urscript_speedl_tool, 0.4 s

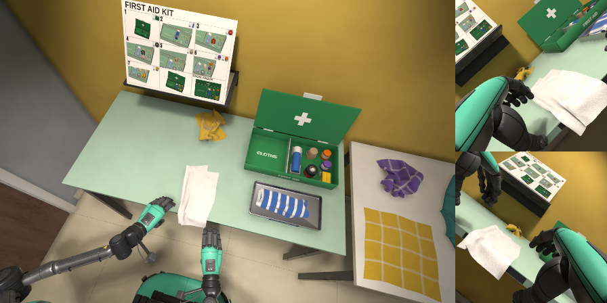R -31 965 128, -3 71 70, -2 -70 71, 79, tips 15 0 125, 21 93 125, 4 94 125, -12 94 122, -27 91 108. L -197 938 229, 22 90 37, -49 43 -76, 65, tips 15 -7 125, 21 -86 125, 4 -87 125, -12 -87 122, -28 -89 109. Base. Camera 1019, 5 87 48, 100 -5 0

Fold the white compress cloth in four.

speedl(in_tool([0.007, -0.019, 0.017, -0.32, 0.08, -0.06]), a=5) # right
rq_move(47) # right
set_thumb([0.000, 0.000, 0.000]) # right
set_index([0.000, 0.000, 0.000]) # right
set_middle([0.000, 0.000, 0.000]) # right
set_ring([0.000, 0.000, 0.000]) # right
set_little([0.000, 0.000, 0.000]) # right
speedl(in_tool([0.021, 0.067, -0.009, 0.52, -0.15, -0.25]), a=5) # left
rq_move(82) # left
set_thumb([0.000, 0.000, 0.000]) # left
set_index([0.000, 0.000, 0.000]) # left
set_middle([0.000, 0.000, 0.000]) # left
set_ring([0.000, 0.000, 0.000]) # left
set_little([0.000, 0.000, 0.000]) # left
set_base([0.000, 0.000, 0.000])
